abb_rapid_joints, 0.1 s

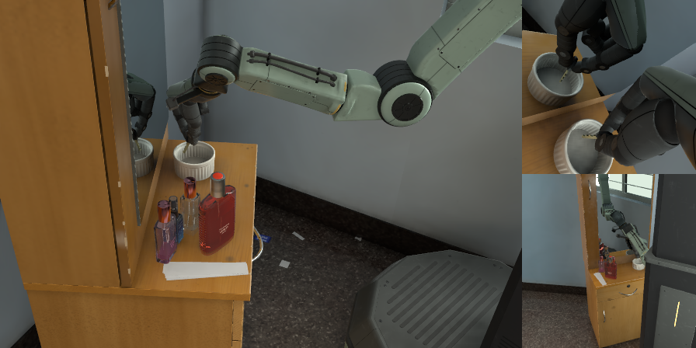R joints -51 29 79 -35 -92 53, 552 415 224, -2 -11 -99, 98 -17 0, 0, tips 21 47 149, 22 66 150, 8 54 75, -13 52 67. Torso joints 482. Camera -312 1089 967, 55 -57 -61, -69 -72 5
MoveAbsJ [-51.4,28.7,79.1,-34.7,-92.4,53.1], vmax, fine, tool0;
g_MoveTo 0.0;
Set_thumb [20.8,46.7,148.6];
Set_index [22.3,65.6,150.0];
Set_middle [8.1,54.1,75.4];
Set_ring [-13.4,51.7,67.3];
Set_torso [481.6];

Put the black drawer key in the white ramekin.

MoveAbsJ [-51.4,28.5,76.9,-34.7,-90.3,54.6], vmax, fine, tool0;
Set_thumb [21.5,55.7,145.7];
Set_index [23.9,55.8,146.5];
Set_middle [8.1,54.1,75.3];
Set_ring [-13.4,51.8,67.3];
